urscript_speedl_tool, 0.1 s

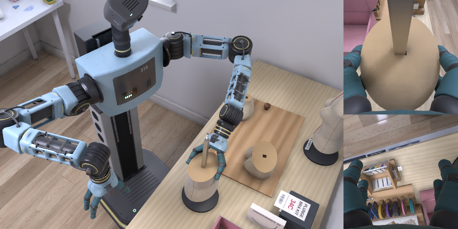R -207 943 504, 0 100 0, 75 0 66, 112, tips 19 -66 131, 19 66 131, -19 66 131, -19 -66 131. L 115 1011 658, -45 58 -67, -83 -1 55, 101, tips 19 57 131, 19 -60 131, -19 -54 131, -19 53 132. Base. Camera 1996, 0 74 68, 100 0 0

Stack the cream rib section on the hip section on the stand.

speedl(in_tool([-0.003, -0.002, 0.002, 0.00, 0.00, 0.00]), a=5) # right
rq_move(0) # right
set_thumb([0.000, 0.000, 0.000]) # right
set_index([0.000, 0.000, 0.000]) # right
set_middle([0.000, 0.000, 0.000]) # right
set_ring([0.000, 0.000, 0.000]) # right
speedl(in_tool([0.015, -0.001, -0.134, 0.00, 0.00, 0.00]), a=5) # left
rq_move(8) # left
set_thumb([0.000, 0.047, -0.007]) # left
set_index([0.000, -0.051, -0.013]) # left
set_middle([0.000, -0.064, -0.007]) # left
set_ring([0.000, 0.064, -0.006]) # left
set_base([0.000, 0.000, 0.00])
